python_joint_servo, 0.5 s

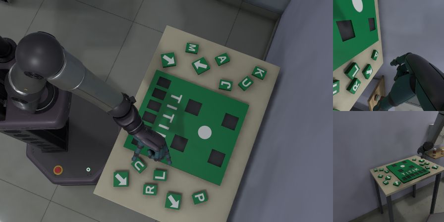R joints 15 26 2 132 50 -41 -81, 432 -218 156, -9 -72 -69, 99 -12 0, 72, tips 15 -12 123, 15 105 124, 6 43 75, -10 40 66, -21 38 60. Torso joints 707. Base. Camera 479 -350 1395, 0 23 -97, 100 -2 0
arm.servo_j([0.263, 0.456, 0.027, 2.309, 0.881, -0.717, -1.406])
arm.gripper.move(0.072)
arm.move_thumb(0.015, -0.012, 0.123)
arm.move_index(0.015, 0.105, 0.124)
arm.move_middle(0.006, 0.043, 0.075)
arm.move_ring(-0.010, 0.040, 0.066)
arm.move_little(-0.021, 0.038, 0.060)
torso.move(0.707)
base.move(0.000, 0.000, 0.000)

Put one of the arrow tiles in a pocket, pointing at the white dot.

arm.servo_j([0.353, 0.532, 0.029, 2.383, 0.638, -0.799, -1.224])
arm.gripper.move(0.049)
arm.move_thumb(0.015, 0.002, 0.124)
arm.move_index(0.015, 0.091, 0.125)
arm.move_ring(-0.010, 0.040, 0.067)
